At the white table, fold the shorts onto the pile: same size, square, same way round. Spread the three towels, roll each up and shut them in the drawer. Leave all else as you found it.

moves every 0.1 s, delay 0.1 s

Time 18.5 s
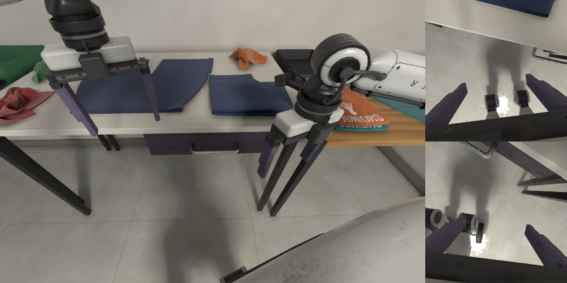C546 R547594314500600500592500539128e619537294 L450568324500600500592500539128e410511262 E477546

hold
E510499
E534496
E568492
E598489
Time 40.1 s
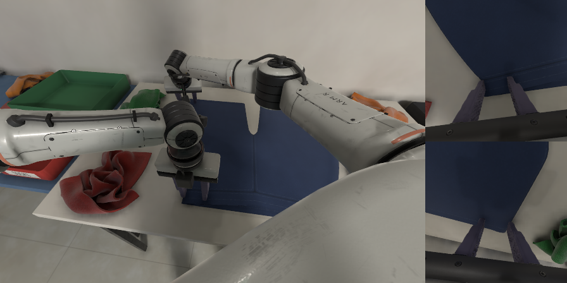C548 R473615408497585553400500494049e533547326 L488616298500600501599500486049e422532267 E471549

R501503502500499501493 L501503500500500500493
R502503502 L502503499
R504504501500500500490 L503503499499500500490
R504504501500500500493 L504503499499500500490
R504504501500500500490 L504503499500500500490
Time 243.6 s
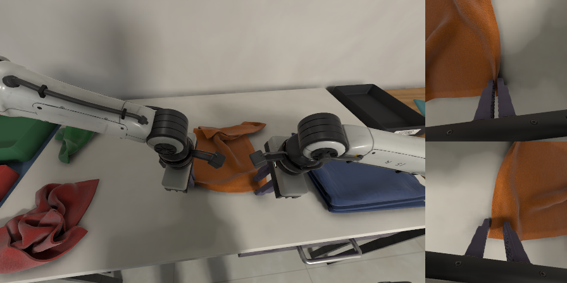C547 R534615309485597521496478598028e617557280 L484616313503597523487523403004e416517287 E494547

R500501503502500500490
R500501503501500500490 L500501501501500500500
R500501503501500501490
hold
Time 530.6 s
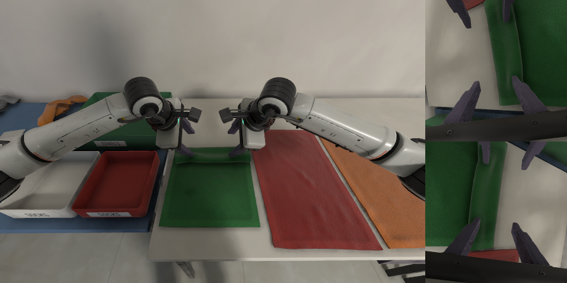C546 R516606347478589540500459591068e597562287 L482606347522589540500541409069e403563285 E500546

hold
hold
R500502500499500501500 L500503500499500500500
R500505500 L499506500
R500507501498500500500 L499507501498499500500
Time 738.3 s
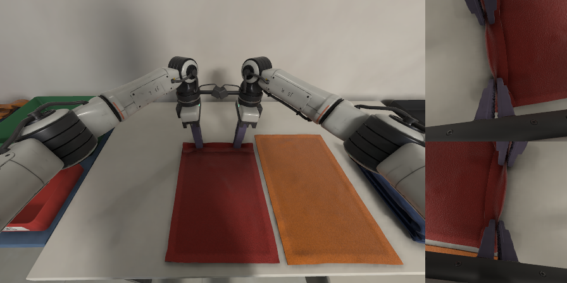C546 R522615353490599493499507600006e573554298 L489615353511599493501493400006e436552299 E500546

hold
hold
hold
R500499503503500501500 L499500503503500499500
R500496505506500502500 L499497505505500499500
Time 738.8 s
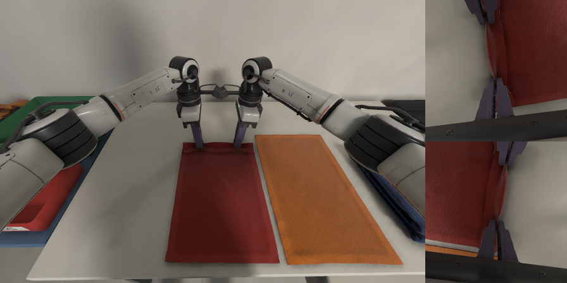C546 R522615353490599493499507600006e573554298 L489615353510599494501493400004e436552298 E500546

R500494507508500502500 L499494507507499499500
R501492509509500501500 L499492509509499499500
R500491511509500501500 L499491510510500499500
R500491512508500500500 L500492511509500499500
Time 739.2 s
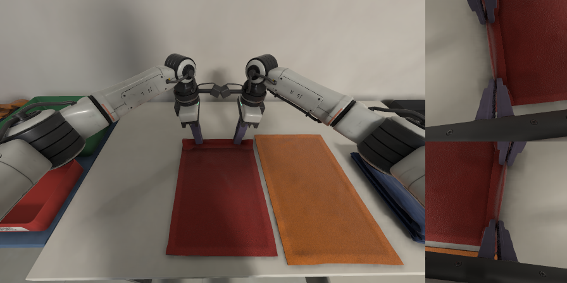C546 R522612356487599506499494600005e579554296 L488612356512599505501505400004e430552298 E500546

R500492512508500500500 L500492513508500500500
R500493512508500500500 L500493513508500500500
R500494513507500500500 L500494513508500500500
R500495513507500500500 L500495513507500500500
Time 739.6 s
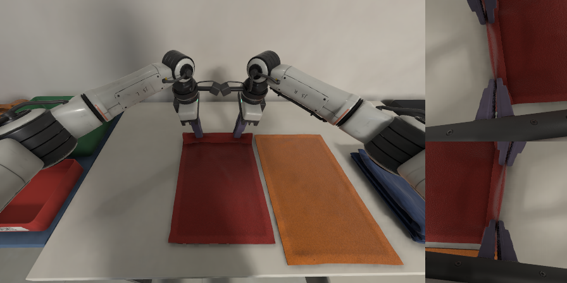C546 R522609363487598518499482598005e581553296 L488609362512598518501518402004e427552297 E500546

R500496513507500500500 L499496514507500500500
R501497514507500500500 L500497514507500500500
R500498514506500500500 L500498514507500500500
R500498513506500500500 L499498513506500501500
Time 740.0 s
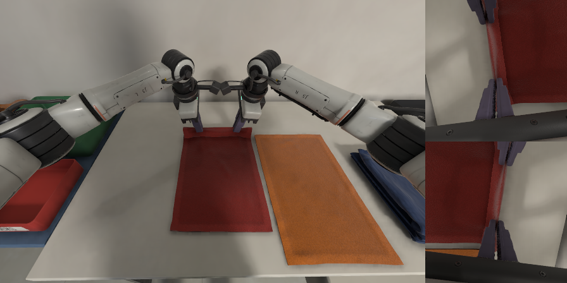C546 R522607368487596527499473596005e582553296 L488607367513596526501526404004e427551297 E500546

R500498511505500500500 L499499511505500501500
R500499508504500500500 L500499508504500500500
R500499502503500500500 L500499503504500500500
R500498497503500500500 L500498497504500500500
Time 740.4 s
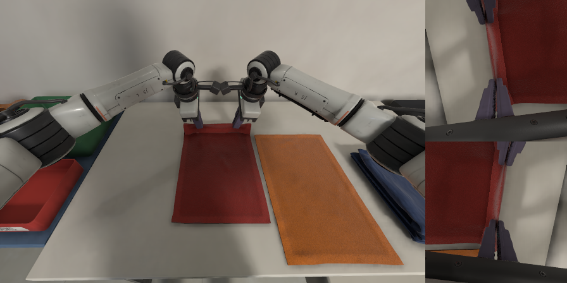C546 R522607371487593533499466594005e582554295 L488607371512594533501533406004e426551297 E500546

R501498494505500500500 L500497493505499500500
R500498492506500500500 L500498492506500500500
R500499491506500500500 L500499492506500500500
R500500491505500500500 L499500492506500500500
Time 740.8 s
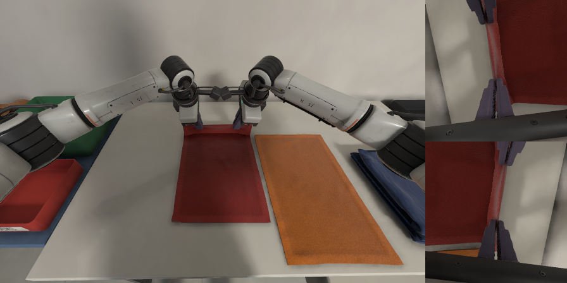C546 R522606369487591540499460592005e586555294 L488606369512591540501540408004e422552296 E500546

R500501493504500500500 L500501493504500500500
R500500495503500500500 L500500495503500500500
L500500497
L500500499
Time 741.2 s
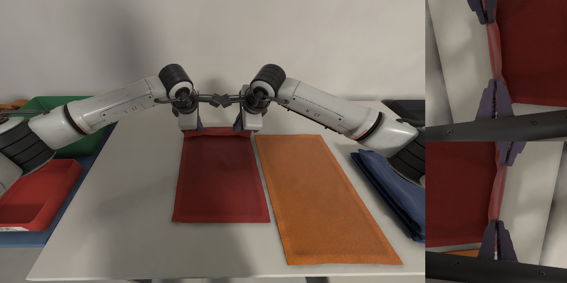C546 R522606366487588545499455589005e591556292 L488606366512589545501545411004e418554295 E500546

hold
hold
hold
R501500500503500500500 L500500501503500500500
R501501500505500501500 L500500501506500500500
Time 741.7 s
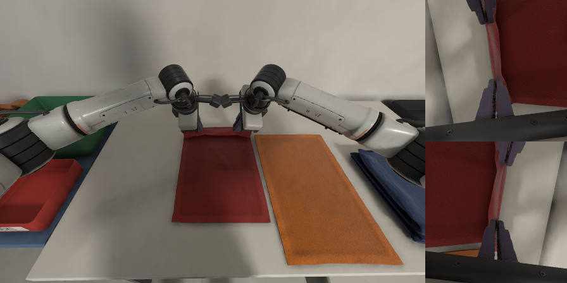C546 R522606366487588546499453588005e591557291 L488606366512588546501546411004e417554294 E500546

R501502499507500501500 L500501499508501500500
R500501499508500501500 L501501499510501499500
R500501499509499500500e510503494 L501502499510501499500
R500502499509499500500 L500502500510500500500
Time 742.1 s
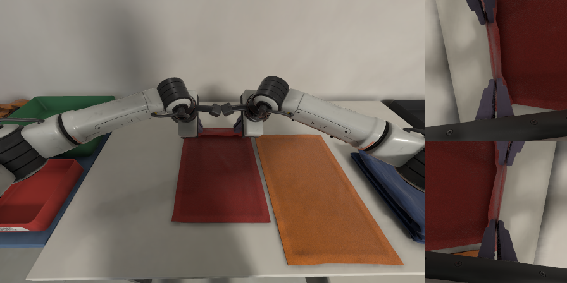C546 R522606366486583554500445583005e594559289 L488606366513582556501556417004e414556293 E500546

R500504498509500500500 L499505499510500500500e491505495
R500506497508500500500 L500507497509500500500
R500506496506500500500 L500506496507500500500
R500504496505500501500 L500505496505500500500
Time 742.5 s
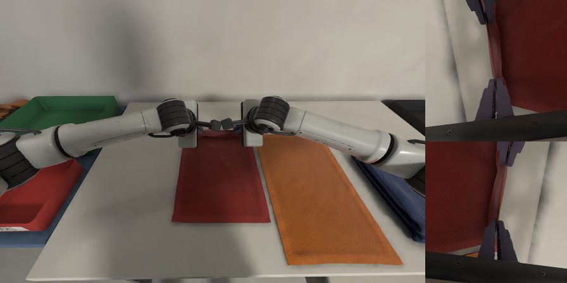C546 R522608365486574565499434575005e599562286 L489609364513573567501567426004e410560290 E500546

R500504496503500500500 L500504496
R500503497502500500500 L500502497502500500500
hold
R500501499 L500501500
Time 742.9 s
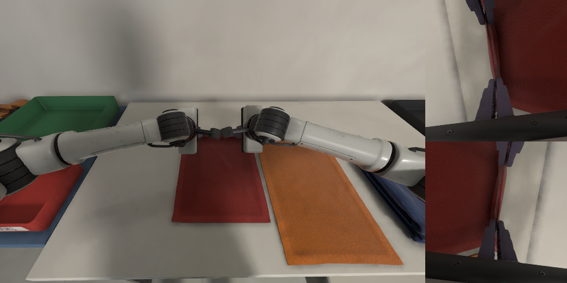C546 R522610363485572568500432573005e600564285 L488610363513571569501570428004e410561289 E500546

hold
hold
R500499499 L500498499
R500497498 L500497498500501500500
R501496497500499500500 L500496496
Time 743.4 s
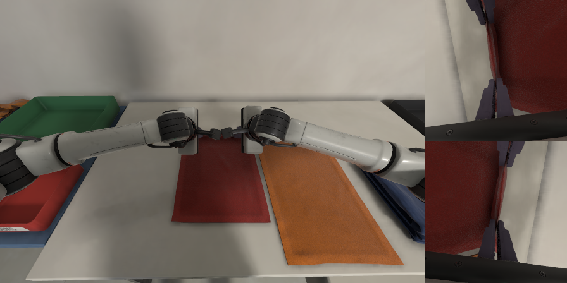C546 R522609363485572568500432573005e600564285 L488609363514571569501569428004e409561289 E500546

R501496496500499501500 L501496495500501499500
R500498495 L500497494
R499500494 L499499494
R500500494501500500500 L500500494
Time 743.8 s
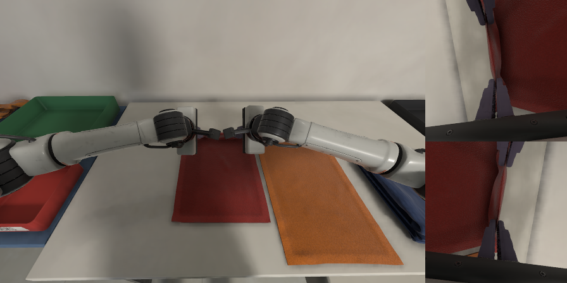C546 R522608361484572567499432573005e601563284 L489608361515571569501569428004e408561289 E500546

R500500494 L500500494
R500500494 L500500494
R500500496 L500500496
R500500498 L500500498
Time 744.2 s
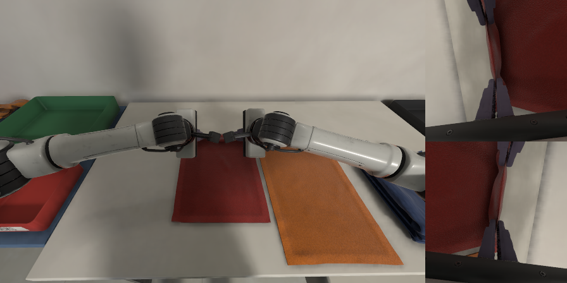C546 R522608358484571568499431572005e602564283 L489608358515571568501569428004e407561288 E500546

hold
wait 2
R500500500501500500500
hold
hold
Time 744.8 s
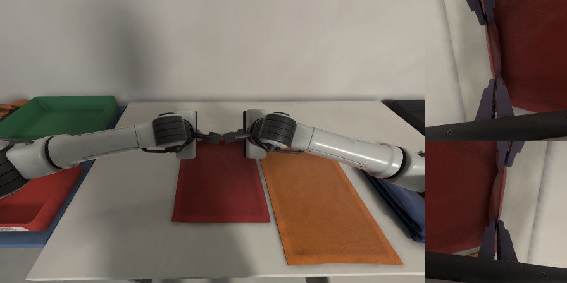C546 R522608358484571568499431572005e602564283 L489608358515571568501569428004e407561288 E500546

hold
hold
R500501499 L500501499501501500500
R500502497500499500500 L500502497501501499500
R500503496 L500503496
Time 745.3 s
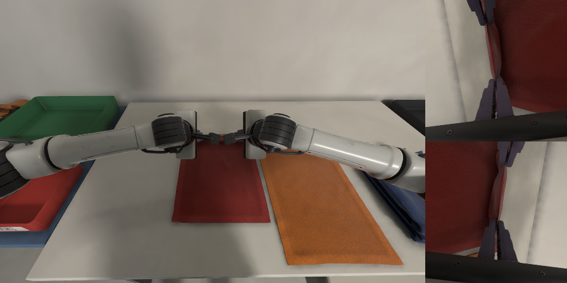C546 R522608358484571569499430572005e602564282 L489609357515571569500570428004e407561288 E500546

R500503495500499501500 L500503495501501499500e497507496
R500503495e504499498 L500503494e498509495
R500502495 L500502494e499510495
R500502496 L500501494
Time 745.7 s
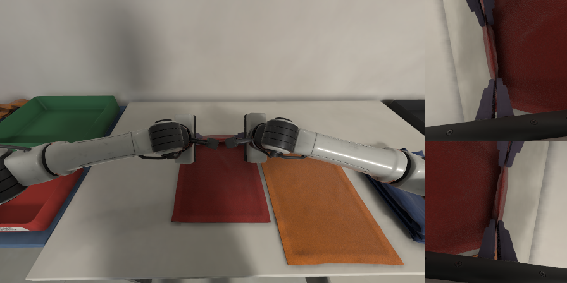C546 R522610356482571568499430572005e604565281 L489610355517570569500570429004e406564286 E500546

R500503495 L500503494
R500502495 L499503495
R500502495 L500503494
R500502496 L500502495
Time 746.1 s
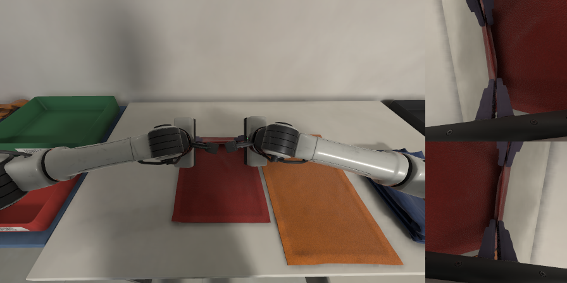C546 R522611354482571568499430572005e604565281 L489611353517570569500570429004e405566285 E500546

R500502497 L500502497
hold
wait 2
R500501501 L500500500500500500500
R500502502 L500501501
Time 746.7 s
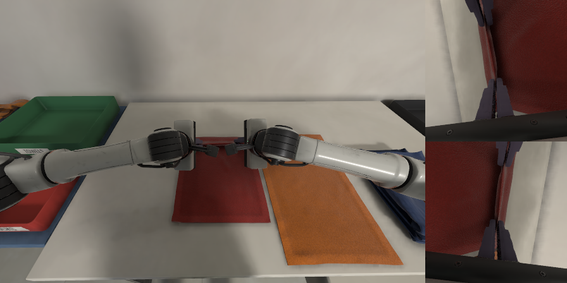C546 R522611353482571568499430572005e605566280 L489612351517570569500570428004e405567285 E500546

R500502502 L500502501
R501502501500500500509 L500502501499499500510
hold
R501501501
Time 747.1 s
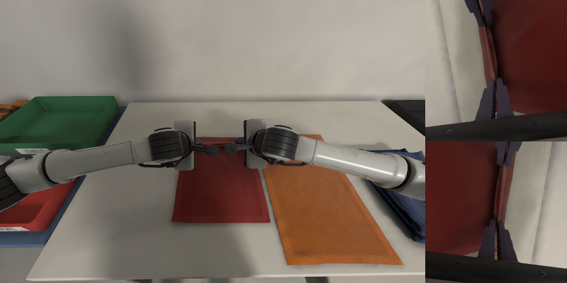C546 R522612353482571568499431572005e605566280 L489612352517571568501569428004e405567285 E500546

hold
R499500500
hold
hold
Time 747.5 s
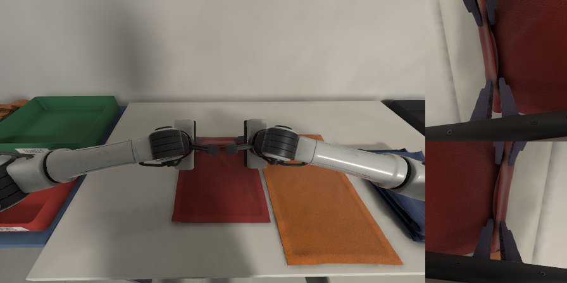C546 R522612353482571568499430572014e604566280 L489612352516571568501569428014e405567285 E500546

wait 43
R500500500500500500506 L500500500500500500506
hold
R500499501500500500509 L500499501500500500509
R500498502 L500498502
R500497502 L501497502
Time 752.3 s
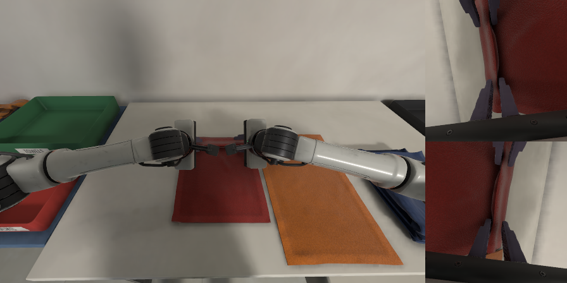C546 R522612354482571568499430572023e604566280 L489612352516571568501569428023e405567285 E500546

R500497502 L501497502
R500497502 L500498502
hold
hold
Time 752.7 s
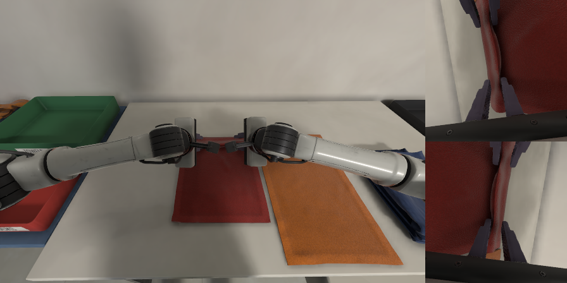C546 R522611354482571568499431572023e604566281 L489611353516571568501569428023e406566286 E500546

L500499500
hold
hold
hold
R500498496 L499498495500501500500
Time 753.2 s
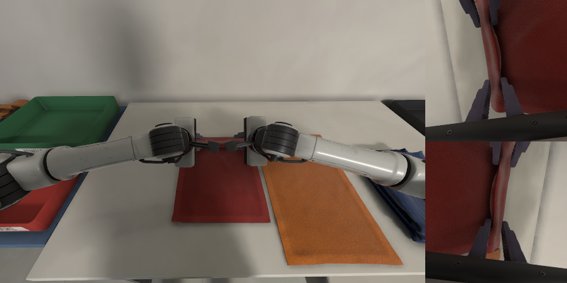C546 R522611354482571568499430572023e604566281 L489611353516571568501569428023e406566286 E500546

R500495492498500500500 L499495492498501500500
R500490494493501500500 L499491495493500500500
R500487500488500500500 L500488500488500500500
R500488505485500500500 L500488504486500500500
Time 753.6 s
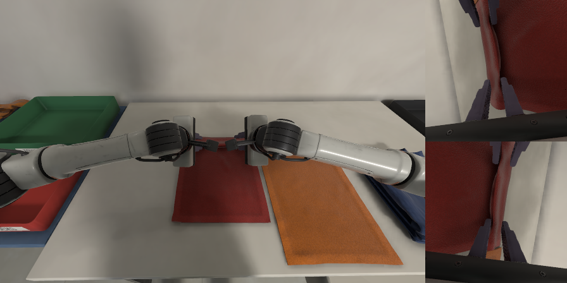C546 R522609352482574565500434575023e604564282 L488609351517574565500566425023e405565286 E500546

R501490508484500500500e488481515 L500490507485500500500
R500491512484500500500 L500492512485500500500
R500493516485500500500 L500493517485500500500e517483512
R499497517487500500500 L501496518487500500500
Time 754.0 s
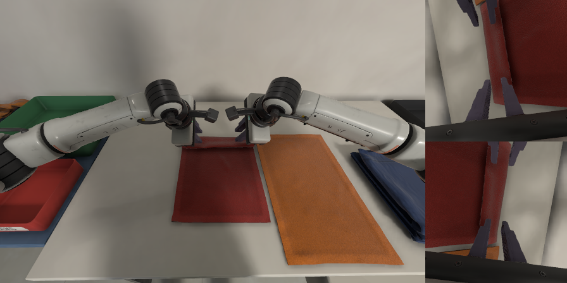C546 R522603357482588544499455589023e596555289 L488604355517588545500545411023e412556292 E500546

R500499517490500499500 L500498518489500500500
R500500517492500499500 L500500518491500501500
R500500517493501499500 L500501518493499501500
R501501517494501498500 L500502519494499502500
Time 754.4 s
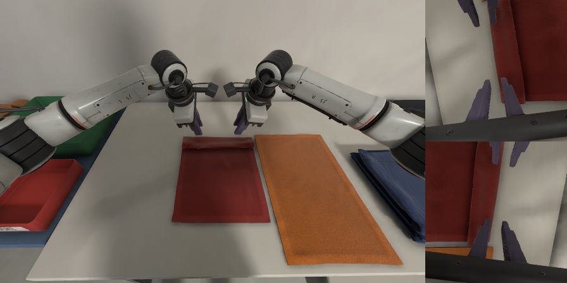C546 R522603363483594531499469595023e589552293 L488603362517594531500531405023e419553295 E500546

R501503517494501498500 L499503519494499502500
R500503514495501499500 L499502516496500501500
R500503510497500499500 L499502511497500501500
L499501506
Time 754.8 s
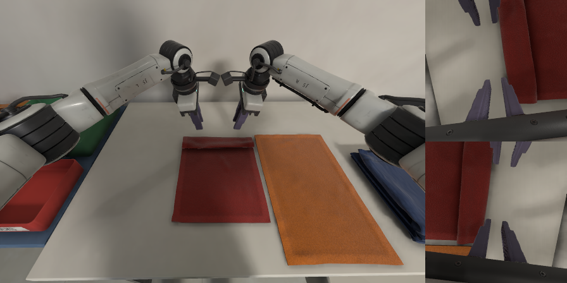C546 R522604370485597522499478598023e579549297 L488604369515596522500522402023e430549298 E500546

hold
hold
hold
R501501497499501500540 L500501495499499500540
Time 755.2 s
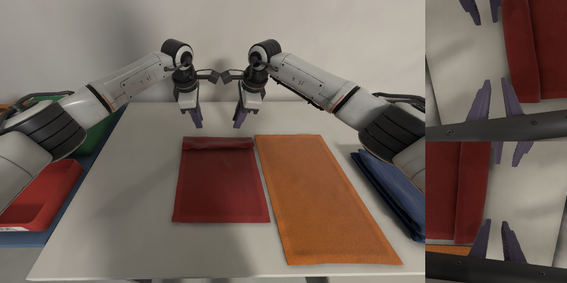C546 R522604371486597521499479598023e577549298 L488604371514597521500521402023e432549299 E500546

R501501492497501499540 L499501490497499500540
R501501488496500499540 L499502486496500501540
R501502486495500499540 L499503485496500501540
R502505486495500499540 L499505485495499501531
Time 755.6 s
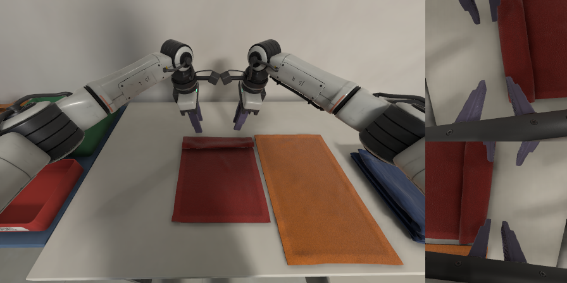C546 R522605368487598518499482598027e577549298 L488605367513598518501518402055e431549298 E500546

R500506487495500499534 L499505486495499501500
R500507488495500499500 L500506486495500501500
R500507488495500499500 L500508487495500501500
R500509489494500499500 L500510488494500501500
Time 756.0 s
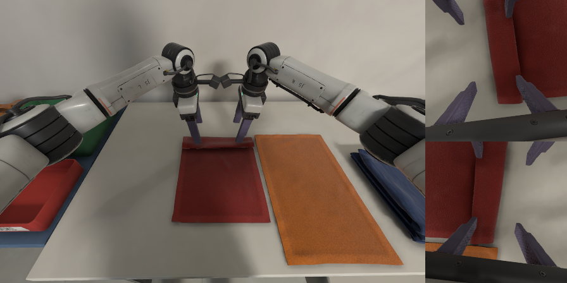C546 R523607362488599510499489599083e578550297 L488607361512599511501511401086e430550298 E500546

R500511490494500499500 L501511490494500500500
R500513493495500500500 L501513494495500500500
R500514496496500500500 L500513497496500500500
R500512499 L500512498
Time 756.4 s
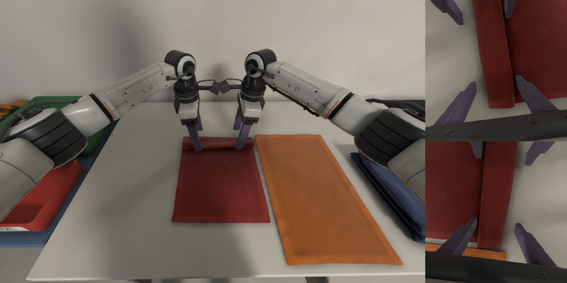C546 R523612358489599502499498600083e576551297 L488612357511599503501503400086e432552298 E500546

R500509500499500500500 L500509499499500500500
R500505500 L500505500
hold
hold
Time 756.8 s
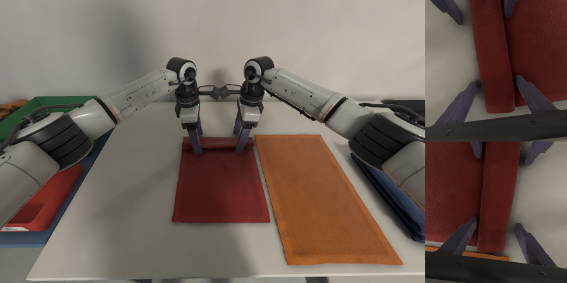C546 R523616358489599500499500600083e574553297 L488616356511599500501500400086e433554298 E500546

hold
R500499500500500500495 L499499501500500500494
R500499500500500499487 L499499501500500501486
R500499501 L499499502
R500500503500500500480 L500500503500500500490
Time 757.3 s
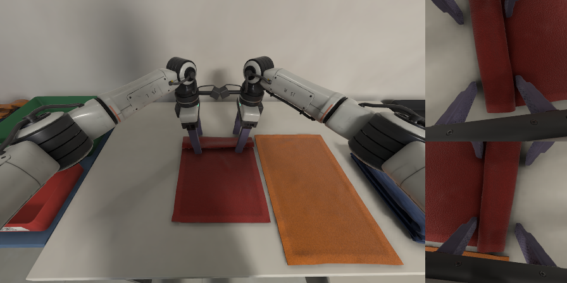C546 R523615358490599500499500600083e574553297 L488616357511599500501500400074e434553298 E500546

R500500504 L500500504
R500500504500500500493 L500500504500500500492
R500500504 L500500505
R500500505500500500492 L500500505500500500492
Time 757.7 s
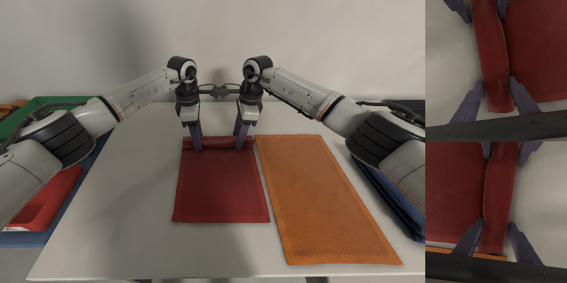C546 R523616359490599500499500600055e572552298 L488615358510599500501500400056e436553298 E500546

R500500505 L500500505
R500499505500500500494 L500500505500500500494
R500499504 L500500504
R500500504 L500500504
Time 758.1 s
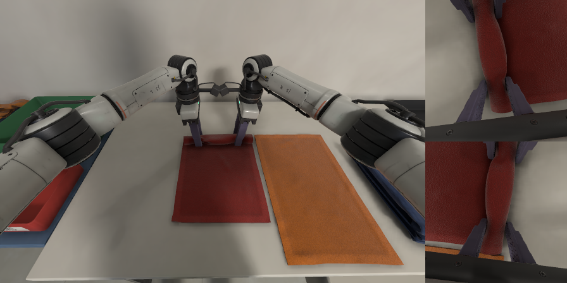C546 R523615361490599499499500600042e570551298 L488616360511599500501500400042e438552298 E500546

R500501504 L500500504
R500500503 L500500504
R500500502
hold
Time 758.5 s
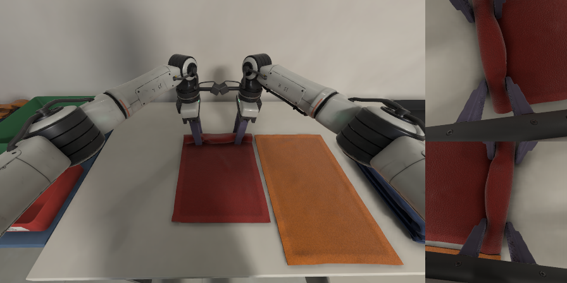C546 R523615363490599500499500600042e568551299 L488616362510599500501500400042e440551299 E500546

L500500500
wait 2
R500500500500500500510 L500500500500500500510
R500501499501500500515 L500501499500500500515
R500501497 L500501497
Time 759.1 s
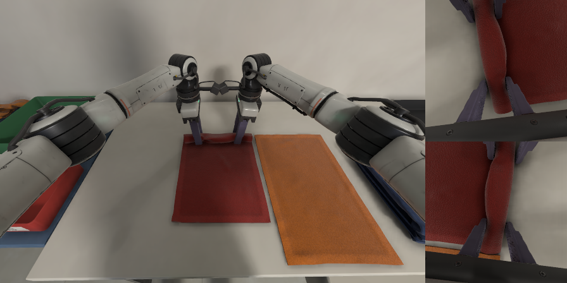C546 R523615363490599500499500600042e568551299 L488615362510599500501500400042e440551299 E500546

R500501495 L500500496
R500500495 L500500495
R500499494 L500500494
R500498493 L500499493
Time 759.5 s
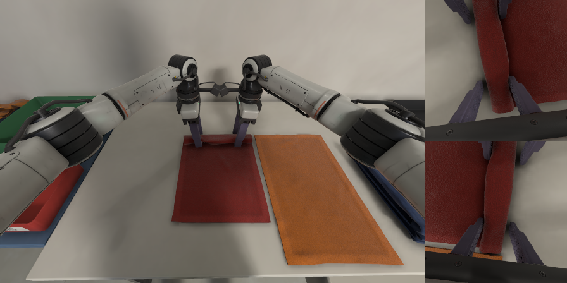C546 R523616361490599501499499600057e571552298 L488616360510599500501500400057e438552298 E500546

R500498492 L500498492
R501497492 L500497491
R500496491 L500496491
R500496491 L500495492
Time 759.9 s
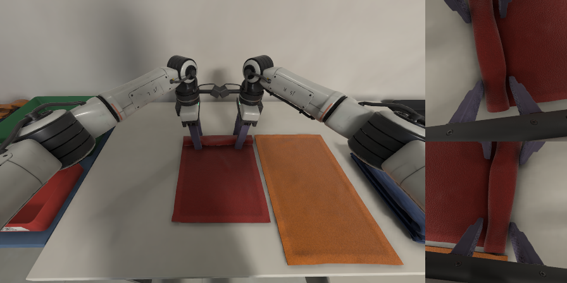C546 R523615358490599501499499600057e574552297 L488615357510599500501500400057e434553298 E500546

R500496492 L500496492
R500496492 L500497491
R500497491 L500497491
R500498490 L500497491
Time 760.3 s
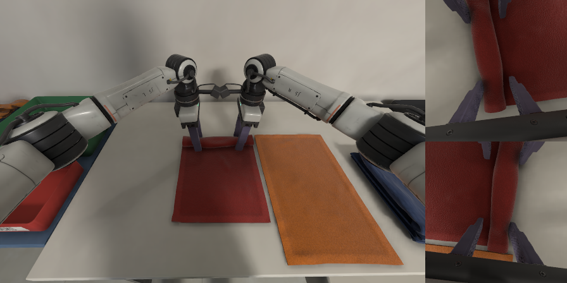C546 R523613355490599501499499600057e578553297 L488613353510599500501500400057e431553298 E500546

R500499491 L500498491
R500499491 L500499491
R500500490 L500500491
R500500490 L500500490
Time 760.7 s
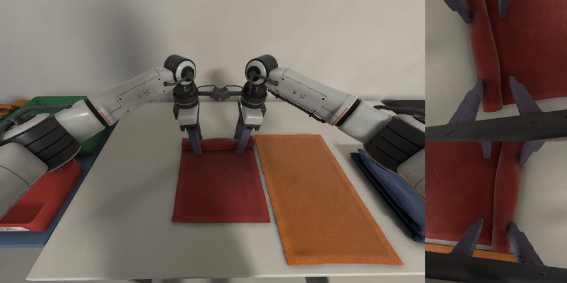C546 R523612351490599501499499600057e581553296 L488612350510599500501500400057e428554297 E500546

R500500491 L500500491
R500499493 L500500493
R500500495 L501500494
hold
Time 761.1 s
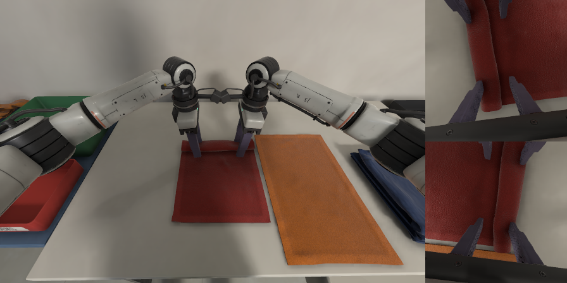C546 R523612347490599501499499600057e584554295 L488612346510599500501500400057e425555296 E500546

hold
hold
R500500497 L500500498
R500500494499499501500 L500500495
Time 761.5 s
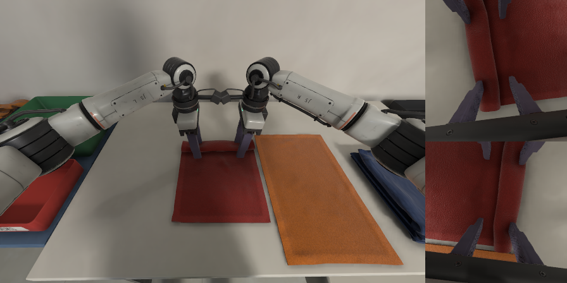C546 R523612346490599501499499600057e584554295 L488612345510599500501500400057e424555296 E500546

R501500492 L499500492
R501500491 L499500491
R500500491 L500500491
R500499491 L500500491
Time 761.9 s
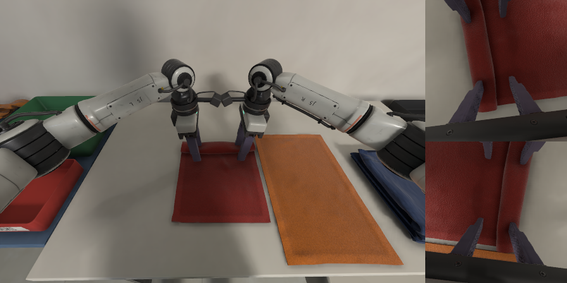C546 R523612342489599500498500600057e586555294 L488612342510599500501500400057e423556296 E500546

R500499490 L500500490
R500500490 L500500490
R500500490 L500500490
R500499491 L500499491
